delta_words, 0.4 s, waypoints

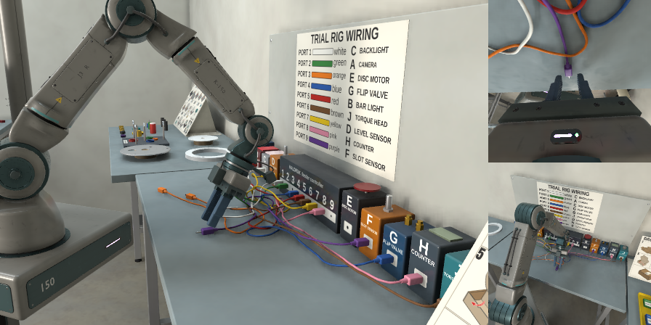R -76 350 892, -46 87 -20, 40 0 -91, 30. Base. Camera 1237, 0 24 97, 100 0 0

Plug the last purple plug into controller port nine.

R down 23 away 2 tipaway 0 B500500500
